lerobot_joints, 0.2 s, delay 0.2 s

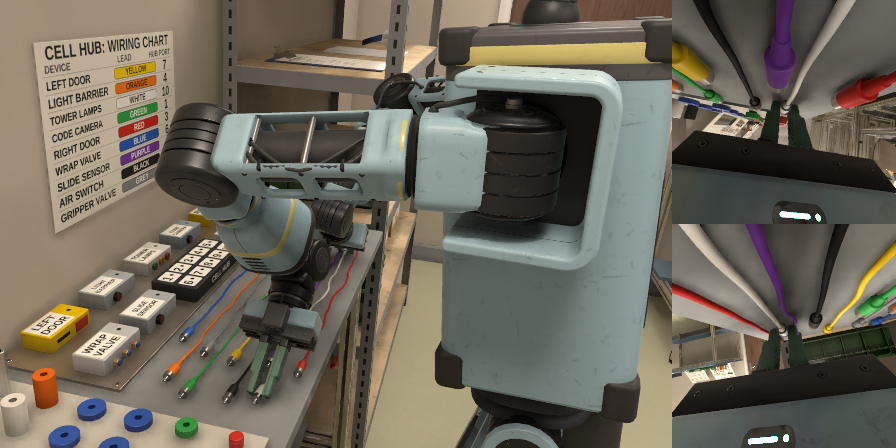R joints 88 26 -126 103 60 -104 -10, 375 -294 17, 12 -76 -63, 99 15 1, 12. L joints 93 11 -135 105 87 -96 15, 287 229 15, -10 76 -64, -99 -12 0, 12. Torso joints 520. Base. Camera -64 846 546, 35 -86 -36, -91 -40 6
{"right_j1.pos": 88.2, "right_j2.pos": 25.8, "right_j3.pos": -126.0, "right_j4.pos": 103.0, "right_j5.pos": 60.3, "right_j6.pos": -103.9, "right_j7.pos": -9.9, "right_grip.pos": 11, "left_j1.pos": 93.5, "left_j2.pos": 10.7, "left_j3.pos": -134.7, "left_j4.pos": 105.4, "left_j5.pos": 86.7, "left_j6.pos": -96.3, "left_j7.pos": 15.2, "left_grip.pos": 11, "t1.pos": 519.7, "forward.pos": 0.0, "left.pos": 0.0, "turn_left.pos": 0.0}

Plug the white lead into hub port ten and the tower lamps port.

{"right_j1.pos": 91.5, "right_j2.pos": 28.0, "right_j3.pos": -124.9, "right_j4.pos": 107.2, "right_j5.pos": 62.2, "right_j6.pos": -105.2, "right_j7.pos": -9.2, "right_grip.pos": 0, "left_j1.pos": 96.8, "left_j2.pos": 12.5, "left_j3.pos": -133.0, "left_j4.pos": 109.5, "left_j5.pos": 88.2, "left_j6.pos": -97.1, "left_j7.pos": 16.8, "left_grip.pos": 0, "t1.pos": 518.8, "forward.pos": -0.3, "left.pos": -0.3, "turn_left.pos": 0.0}
